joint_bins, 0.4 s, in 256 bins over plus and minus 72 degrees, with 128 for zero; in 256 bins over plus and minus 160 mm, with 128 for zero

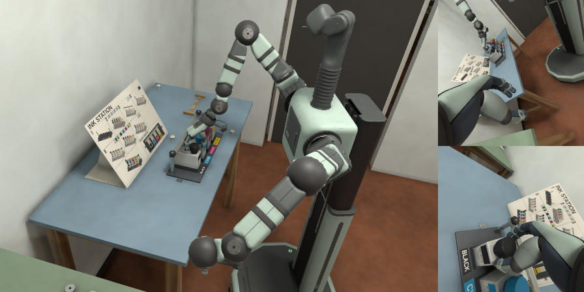R joints 141 16 6 130 3 24 -22, 456 -192 943, 0 0 -100, 98 21 -1, 48, tips 12 9 104, 20 70 105, 6 69 105, -8 34 55. L joints 137 44 -15 72 -35 -73 -98, 454 428 1012, 0 0 -100, 0 100 0, 39, tips 13 -14 105, 20 -65 105, 5 -65 105, -8 -34 56. Torso joints 758. Base. Camera 523 1042 1864, -11 -80 -59, -99 8 7

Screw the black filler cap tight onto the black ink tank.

122 143 117 104 94 70 44 154 128 128 128 128 128 128 128 128 128 128 128 128 128 128 128 128 128 128 128 121 128 128 128 128 128 128 128 128 128 128 128 128 128 128 128 128
